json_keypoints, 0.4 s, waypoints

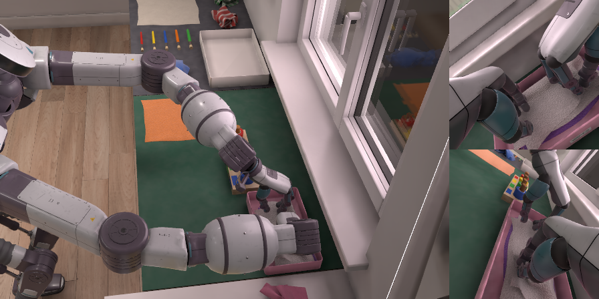R 952 -276 31, 1 6 -100, 8 99 6, 0, tips 21 49 154, 30 66 156, 6 64 155. L 940 -144 47, 5 -1 -100, -100 0 -4, 19, tips 22 -38 153, 30 -78 155, 6 -78 155. Base. Camera 675 -1175 1287, 7 72 -69, 100 -6 4
{"right": {"points": [950.7, -283.4, 150.5, 950.8, -286.3, 30.1, 952.5, -266.4, 31.3], "thumb": [20.6, 48.6, 154.4], "index": [30.2, 66.0, 155.6], "middle": [5.7, 64.0, 155.3]}, "left": {"points": [934.2, -143.3, 166.9, 920.0, -144.1, 46.1, 959.3, -144.0, 47.9], "thumb": [21.8, -38.0, 153.2], "index": [30.3, -77.6, 154.8], "middle": [6.0, -77.9, 154.6]}, "base": [0.0, 0.0, 0.000]}

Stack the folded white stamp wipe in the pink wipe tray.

{"right": {"points": [950.8, -283.6, 150.3, 949.9, -297.5, 29.2, 953.4, -255.5, 31.8], "thumb": [21.6, 36.0, 153.3], "index": [29.9, 79.9, 155.0], "middle": [5.6, 79.4, 154.3]}, "left": {"points": [934.3, -143.3, 166.9, 919.9, -144.1, 46.1, 959.5, -144.0, 47.9], "thumb": [21.8, -37.5, 153.5], "index": [30.3, -77.8, 154.8], "middle": [6.0, -78.2, 154.7]}}
